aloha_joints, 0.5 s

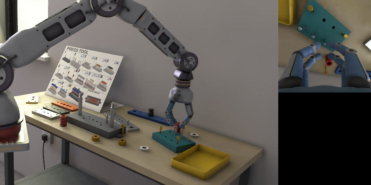R joints 3 49 78 1 53 -142, 958 -37 873, 0 1 -100, -74 67 1, 19, tips 18 -17 146, 18 18 146, -18 17 146, -18 -17 146. Torso joints 395. Camera 324 -1136 1308, 37 89 -25, 93 -36 8
[0.058, 0.861, 1.360, 0.010, 0.922, -2.473, 0.15, 0.018, -0.017, 0.146, 0.018, 0.018, 0.146, -0.018, 0.017, 0.146, -0.018, -0.017, 0.146, 0.395]

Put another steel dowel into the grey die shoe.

[0.058, 0.883, 1.365, 0.011, 0.895, -2.474, 0.04, 0.018, -0.010, 0.146, 0.018, 0.010, 0.146, -0.018, 0.010, 0.146, -0.018, -0.010, 0.146, 0.395]
